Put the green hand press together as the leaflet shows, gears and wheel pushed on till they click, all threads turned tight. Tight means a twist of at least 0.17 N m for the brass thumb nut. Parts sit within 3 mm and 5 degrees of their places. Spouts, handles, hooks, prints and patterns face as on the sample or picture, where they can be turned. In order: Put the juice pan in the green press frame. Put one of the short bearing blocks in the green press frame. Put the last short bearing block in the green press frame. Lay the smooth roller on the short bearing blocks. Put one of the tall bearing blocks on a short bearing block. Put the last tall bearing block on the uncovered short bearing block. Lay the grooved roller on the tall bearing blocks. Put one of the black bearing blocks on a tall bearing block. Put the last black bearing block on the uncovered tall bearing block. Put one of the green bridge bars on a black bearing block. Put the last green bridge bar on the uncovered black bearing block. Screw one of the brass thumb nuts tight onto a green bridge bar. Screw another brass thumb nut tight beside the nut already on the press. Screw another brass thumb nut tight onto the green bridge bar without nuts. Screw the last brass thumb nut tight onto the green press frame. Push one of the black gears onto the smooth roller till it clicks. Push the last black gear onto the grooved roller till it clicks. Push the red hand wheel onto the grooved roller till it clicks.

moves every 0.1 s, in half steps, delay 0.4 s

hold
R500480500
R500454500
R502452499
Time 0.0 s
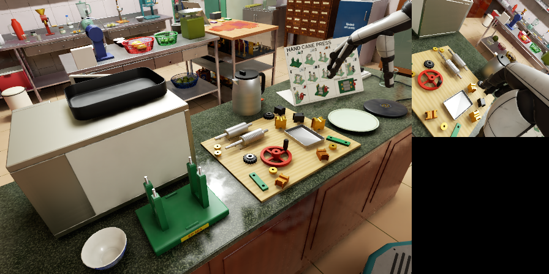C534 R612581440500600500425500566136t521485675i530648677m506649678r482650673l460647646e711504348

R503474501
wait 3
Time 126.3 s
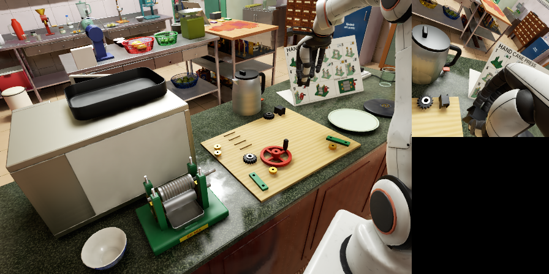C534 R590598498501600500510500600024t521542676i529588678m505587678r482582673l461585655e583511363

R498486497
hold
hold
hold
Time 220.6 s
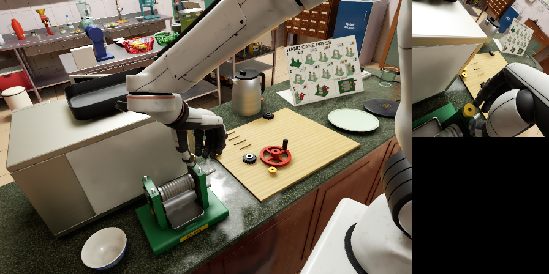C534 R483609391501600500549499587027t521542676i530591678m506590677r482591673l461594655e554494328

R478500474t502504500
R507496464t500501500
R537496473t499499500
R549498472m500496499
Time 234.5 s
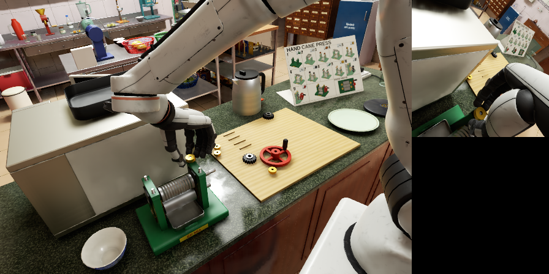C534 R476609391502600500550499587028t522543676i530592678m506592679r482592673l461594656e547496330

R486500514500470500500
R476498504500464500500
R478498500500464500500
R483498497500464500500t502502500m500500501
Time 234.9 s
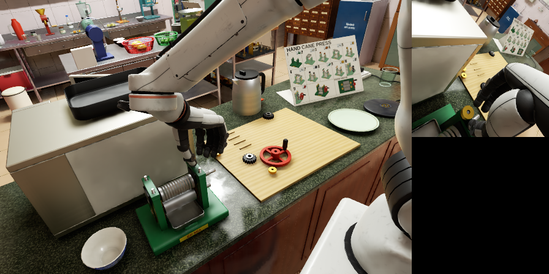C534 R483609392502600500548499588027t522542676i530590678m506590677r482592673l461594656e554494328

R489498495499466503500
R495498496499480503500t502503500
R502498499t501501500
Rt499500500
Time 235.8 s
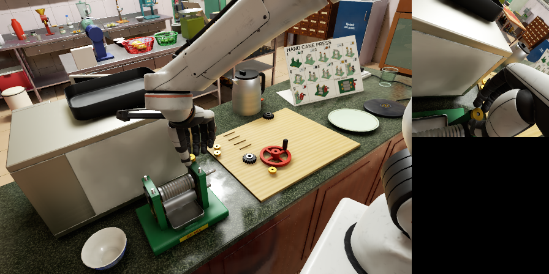C534 R477610392502600500510500599027t522542677i530590678m506590678r482592673l461594656e560492326

Rt500502499i500499500m500499499r500494500l500494500
R503498501t502518496i500494498m500497498r500494500
Rt503532489i499487495m500493496
Rt505542483i499481492m500490495
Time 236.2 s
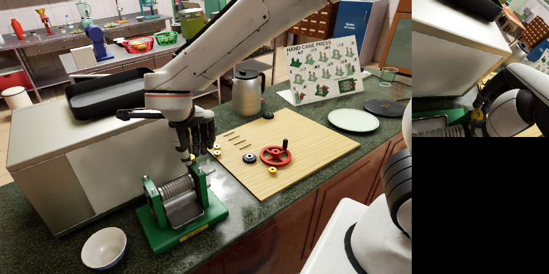C534 R477609392502600500510500599021t521542677i530586678m506584679r482586673l461587656e560492326

Rt504540484
Ri499479492m501489495
Rm501489496
hold
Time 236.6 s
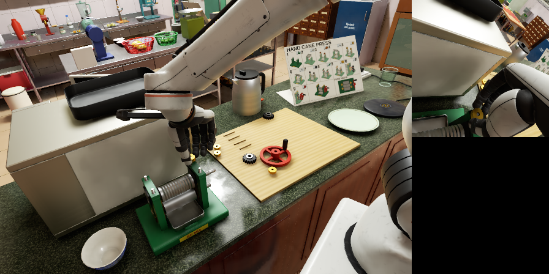C534 R477609392502600500510500599018t521546676i530586678m505584678r482580673l461583656e560492326

hold
R502498503500514500500
R502498503500530500500
R502498503502536499500
R503498505502536499500
R503498505500538500500
R505498504500538500500
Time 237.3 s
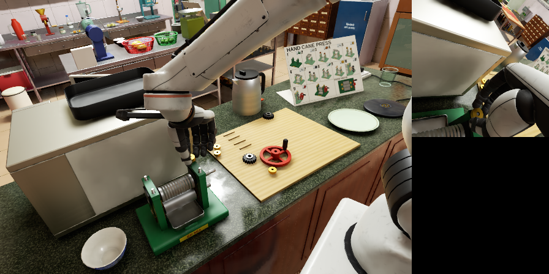C534 R477609392502600500515500599017t521546676i531585678m505584678r482580673l461583656e559492326

R505498504500538500500t507538485i497482493m501487494
R507498503502538499500
R507496503502538499500
R507498503500538500500t510538485m502487494
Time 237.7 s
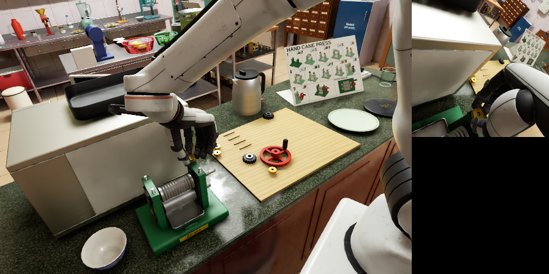C534 R477610392502600500540499591015t519547676i531583677m505584678r482580673l461583656e552495329

R508498502500538500500
R508496502500538500500
R508498502500538500500
R508498502500538500500
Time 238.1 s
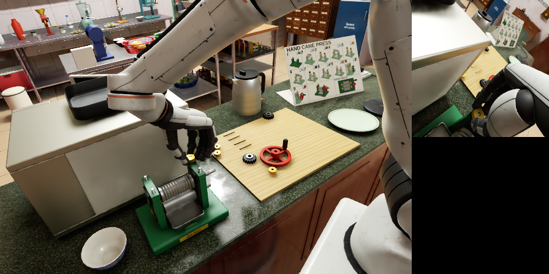C534 R477610392502600501564498577015t518548676i530583677m504584678r482580673l461583656e544498331

R508498502499538498500
R507498500499540498500
R509498499500540500500t512538485i498484494
R509498499500538500500
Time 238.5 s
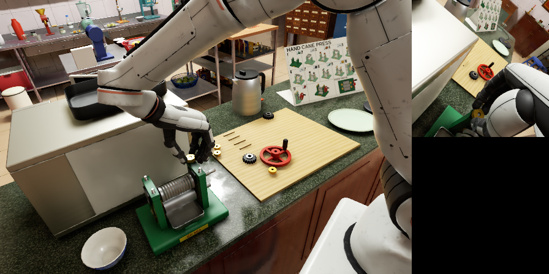C534 R477610393501600501582499557015t518547676i530583677m505585678r482580673l461583656e538501335

R508498497500524500500t515538485m501485493
hold
hold
R503498501500500500500
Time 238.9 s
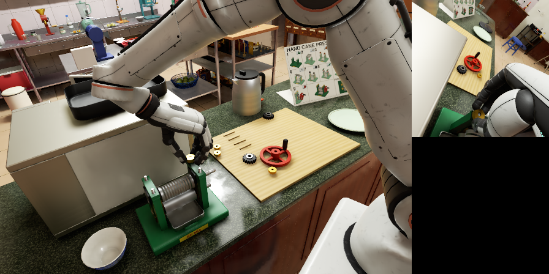C534 R477609393502600500595498532015t516548676i530582677m506586679r482580673l461583655e533505339

Rt517538485m501484493
R504498499
hold
R503498501500500500500
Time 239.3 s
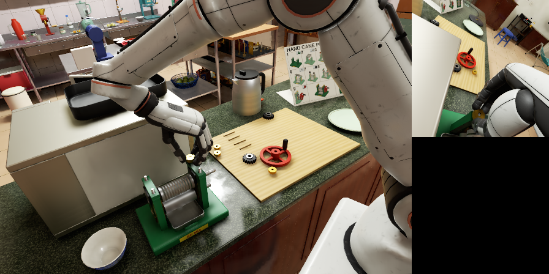C534 R477609393501600501597498524015t516548676i530582677m506586679r482580673l461583655e532506340

hold
hold
Rt517537484m501483492
Rt516535486m501484493
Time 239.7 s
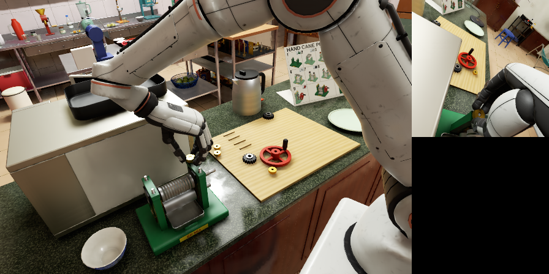C534 R477609393502600501597498526015t517548676i530582677m505587679r482580673l461583655e532506340

R504498499t508518495i499492497m500492497
R508498497500502500500t499500500i500501500m501500500
R509498496500498500500t500499500m500501500r500501500l500501500
R508498497499496498500t500499500i500502500m500502500r500502500l500502500
R506498498499494498500t500500499i500502500m500503500r500503500l500503500
R503498498498492501500t500500499i500503500m500504500r500504500l500504500
R502498499498494501500t502496499i499508500m500505499r500511500l500510500
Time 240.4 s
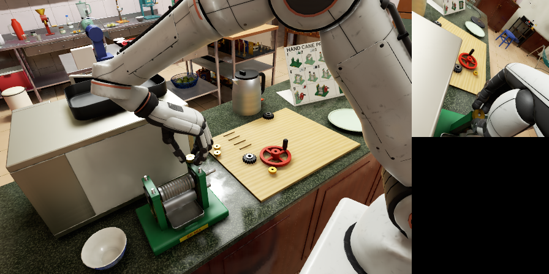C534 R477609393502600501596498526019t517545677i531583677m506587679r482580673l461583655e532506340

R503498501500496500500t503496500m500503499l500510500
Rt504498501i500504501
Ri500500501m500499500
Rt501500500i500501500m500501500r500502500l500502500
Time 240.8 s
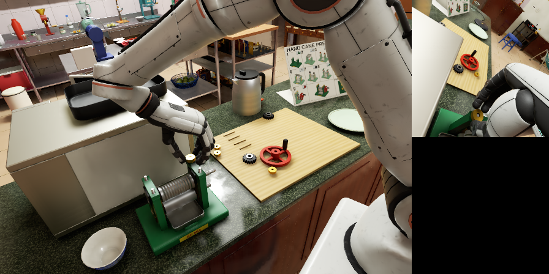C534 R478609393502600500595498532027t518542676i530588677m505592679r482586673l461589656e533505339

R502488499t500499500i500502500m500502500r500503500l500503500
R503472501
R518454505501504502500t500499500
R539444512501512502500
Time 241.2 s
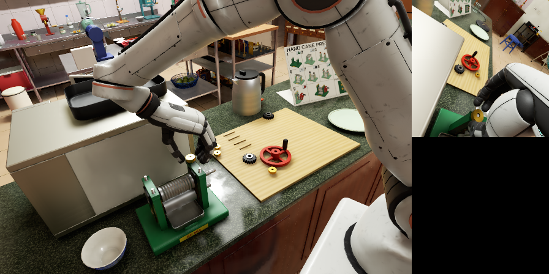C534 R478609393502600500595498532031t521540677i530592678m505593678r482593673l461596656e533505339

R568466522500518500500
R593510531500526500500
R607544537500530500500
R606554535500530500500
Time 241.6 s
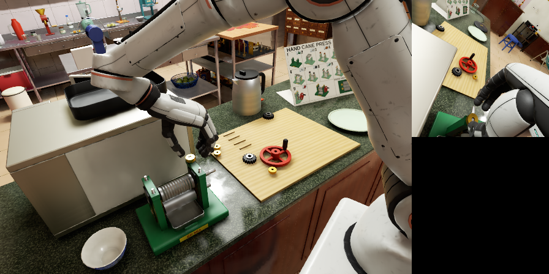C534 R480603393501600501595498530035t521539677i530594678m505595678r482595673l461598656e536503338

R606558535500530500500
R603558535500528500500
R603558535500528500500
R602556533502528499500
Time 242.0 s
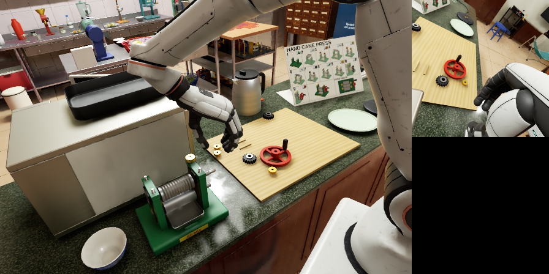C534 R502607401500600500600500509035t521538677i530594678m505595678r482596673l461599656e546499341

R603560535502528499500
R600564534500528500500
R587566529500524500500
R568566522502518499500
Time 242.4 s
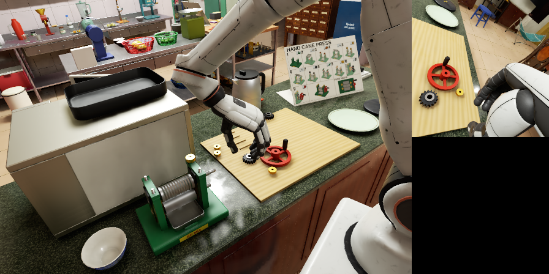C534 R521619408499600500600501490035t521538677i530594678m505595678r482596673l461599656e550499345

R544558511501512497500
R518542505501506497500
R503522501
hold
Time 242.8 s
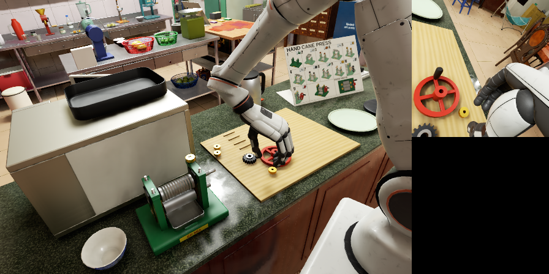C534 R542635415499600500595501470035t521538677i530594678m505595678r482596673l461599656e553502356

hold
hold
hold
R500512500
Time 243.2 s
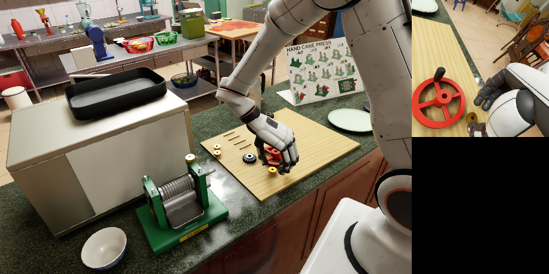C534 R544641416500600500594500467035t521538677i530594678m505595678r482596673l461599656e552505360

R498524501
R498530501501498502500
R500526500
R502514499500500500500
R502502499
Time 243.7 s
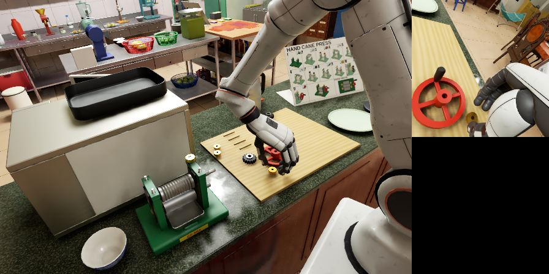C534 R544642416500600500594500467035t521538677i530594678m505595678r482596673l461599656e551505360

hold
hold
Rt500503500i500497500m500497500r500497500l500497500
Rt500505500i500494500m500495500r500495500l500494500
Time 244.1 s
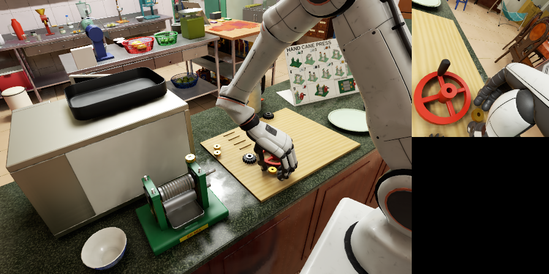C534 R544648416500600500595500468035t521538677i530594678m505595678r482596673l461599656e549508363

Rt500505500i500494500m500495500r500495500
Rt500504500i500494500m500495500r500495500l500494499
Rt500504500i500494500m500495500r500495500l500494499
Rt500504500i500494500m500495500r500495500l500494500
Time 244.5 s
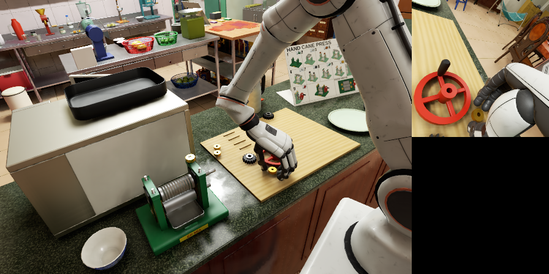C534 R544648416500600500595500468029t521541677i530591678m505592678r482593673l461595656e550507363

Rt500499500i500499500m500498500r500495500l500496500
Rt500504499i500498499r500494500l500495500
Rt501508498i500496498m500499499
Rt501511497i499494498m500498499
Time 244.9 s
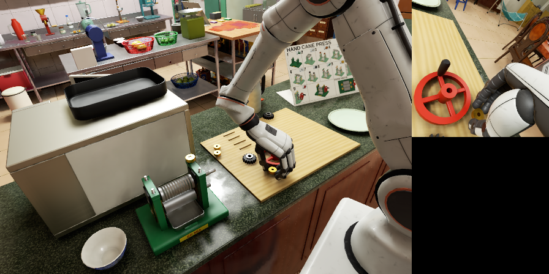C534 R544648416500600500595500468020t521545677i530585679m505587678r482587673l461589655e550507363

hold
Rt501510497i499494498m501496498r500499500l500499500
Rt500509498i500493498
hold
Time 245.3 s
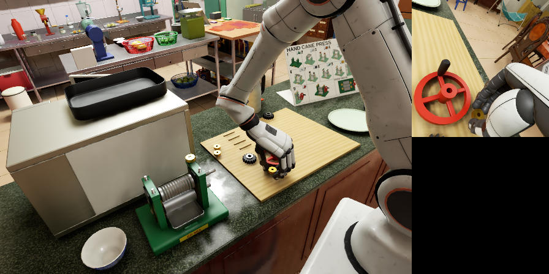C534 R544648416500600500595500468019t522545677i530584678m505586678r482581673l461583655e550507363

hold
R502482499
R499462498
R492432496500496500500
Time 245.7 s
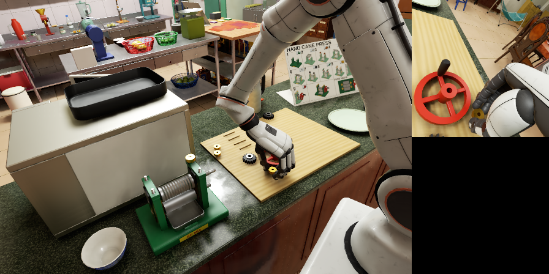C534 R544648416500600500595500468018t522546676i530584678m506586678r482580673l461582655e550507363

R482410488500492500500
R459410472500484500500
R436420459500474500500
R419432451502466499500
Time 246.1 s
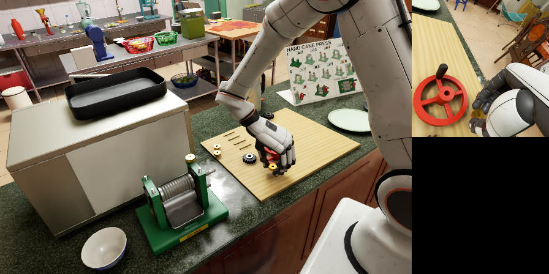C534 R544642416500600500595501468018t521546677i530584678m506586678r482579673l461582655e551506361

R414442447502464499500
R412452444499464498500
R410458445497462499500
R408460446498462501500
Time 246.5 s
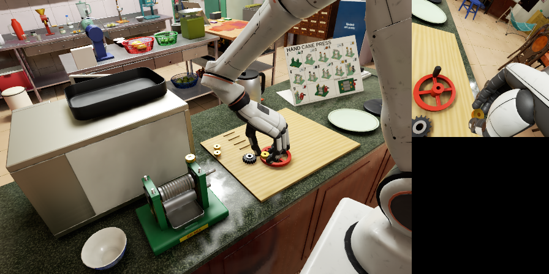C534 R533624410499600501599501483018t521546677i530584678m506586678r482579673l461582655e554499349

R408460442499462503500
R409462443498460501500
R407462444498460501500
R418468449498466501500t501510497i499495498m500497499
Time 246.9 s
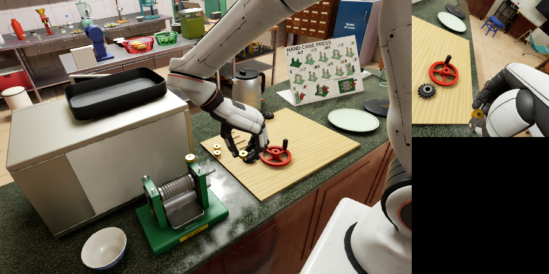C534 R514613398500600501599499511018t521546677i530584678m506586678r482579673l461582655e553496338

R429476456499470503500
R453492469499480503500
R474502483499488503500
R492506496
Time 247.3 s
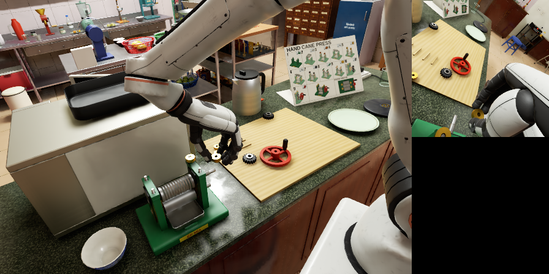C534 R494605386501600501592499539018t521546677i530584678m506586678r482579673l461582655e550496332

hold
hold
hold
R501500502
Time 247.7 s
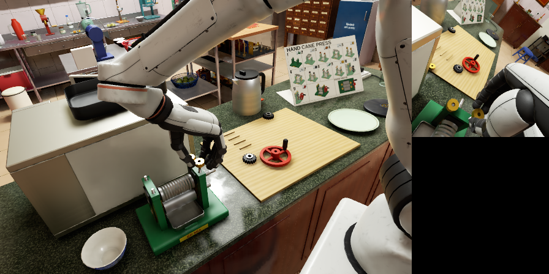C534 R484604380500600501586499551018t521546676i530585678m506586678r482579673l461582655e547496329

R501504502497500499500
R501508502
R501512502499500498500
R503514501499500498500
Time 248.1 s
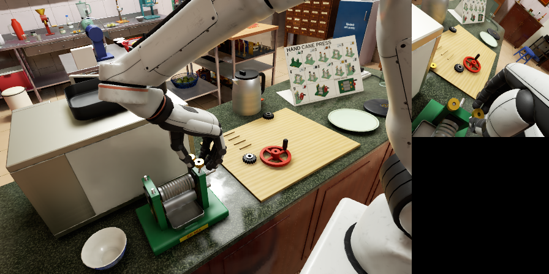C534 R484604380500600501586500551018t521546676i530585678m506586678r482579673l461582655e547496329

R503512501
R503508501
R503504501
hold
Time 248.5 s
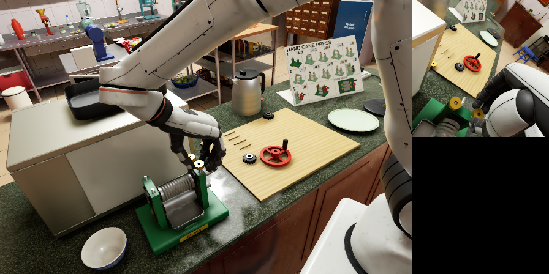C534 R484607381501600499586500551018t521546676i530585678m506586678r482579673l461582655e546497330

hold
R503496501
R503492501
R502484499
R502478499
R503480501
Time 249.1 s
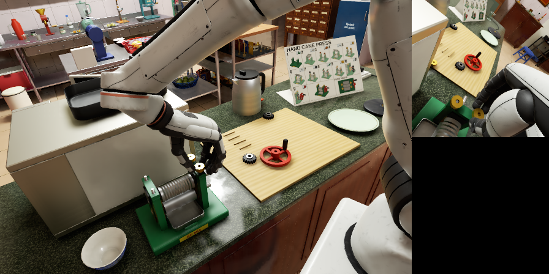C534 R484608381501600499586500551018t522546676i530585678m506586678r482579673l461582655e545497330

R503490501t500502500i500497500
Rt500500501
Rt500501500i500499500m500499500r500499500
Rt499497502i500500501m500499501r500496500l500497500
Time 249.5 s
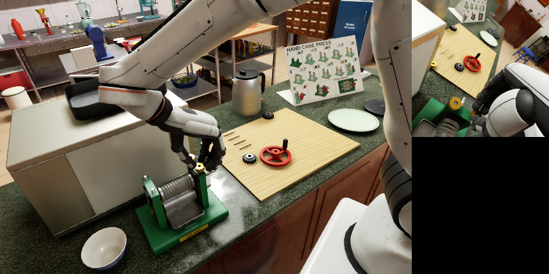C534 R484605381501600499586500551007t522553674i529580677m506584677r482579673l461582655e546497330

Rt499499502i500499501m500497501r500495500l500495500
Ri500498501m500496501
Rt500504500i500496500m500495500
Rt500505500i500495500m500495500
Rt500495500i500508500m500506500r500511500l500509500
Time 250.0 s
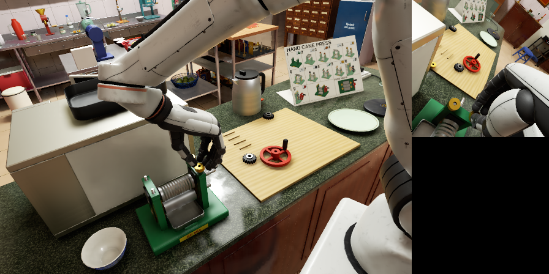C534 R484605381501600499586500551006t522554675i530579677m506583677r482578673l461581655e546497330

Rt500487500i500516501m500513500r501510499l500514500
Rt500484500i500519499m500515500r500514500
Ri500510499r500512500l500512500
Ri500503499
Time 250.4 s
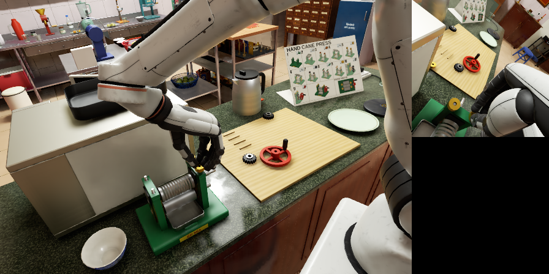C534 R484605381501600499586500551000t521556676i530577679m506577678r482574673l461577655e546497330

hold
Rm500501500
hold
hold
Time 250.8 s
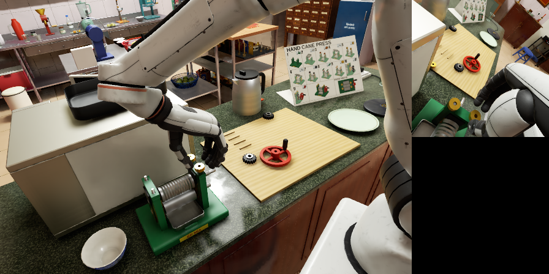C534 R484605381501600499586500551031t521541677i530594678m506592678r482591673l461592655e546497330

R503502501
R503506501
R504510499
R504512499
R503514498
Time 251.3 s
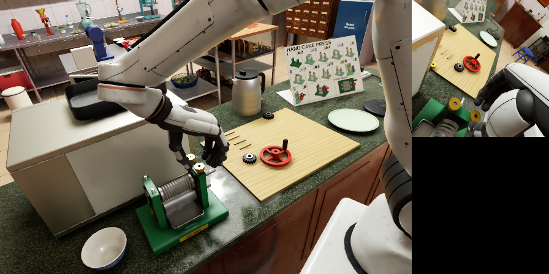C534 R484605381501600499586500551034t521539677i530594678m506594678r483594672l461597655e546497330

R503510498
R504504499
hold
hold
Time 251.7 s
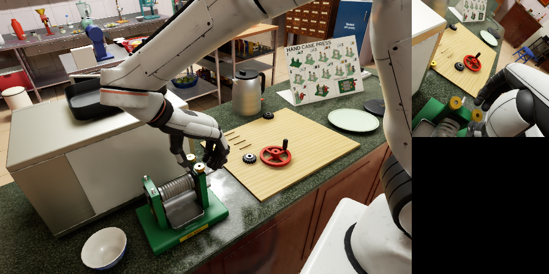C534 R484607381501600499586500551034t521539677i530594678m506594678r483594672l461597655e545497330

hold
Rt500503500i500496500m500497500r500497500l500497500
Rt500504499i500499500m500499499
Rt500501500m500498500r500499500l500499500
Rt500501500i500501500r500499500l500499500
Rt500503500i500498500m500498500
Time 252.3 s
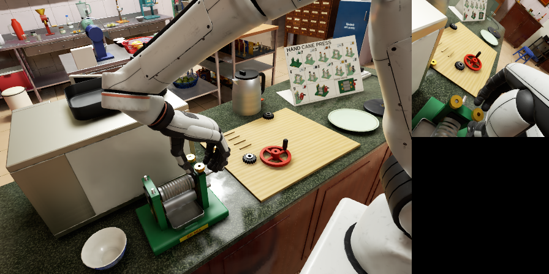C534 R484609380501600499586500551034t521539677i530594678m506594678r483594672l461597655e545497330

Rt500499500i500501500m500499500
R501500512t500503500i500499500m500499500
R502500535t500499500i500499500
R492500539
R475500512m500501500
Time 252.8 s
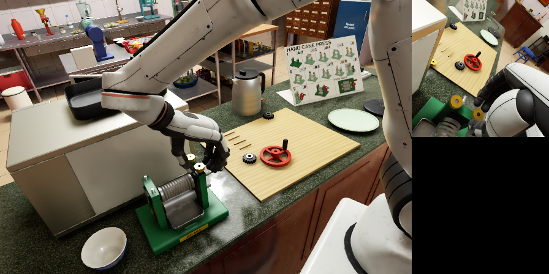C534 R484609380501600499586500551027t522543676i530592678m506591678r483591672l461594655e545497330

R477498480
R503498462
R526498456m500498499
R529498449m500495498
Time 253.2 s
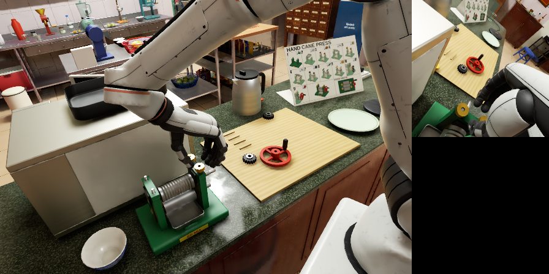C534 R483609386501600499586500551027t522542676i530591678m506590678r483591672l461594655e543498332

R528498462m500495499
R538500489i500495499m500499500
R527500530i500495499
R491500566i500499500
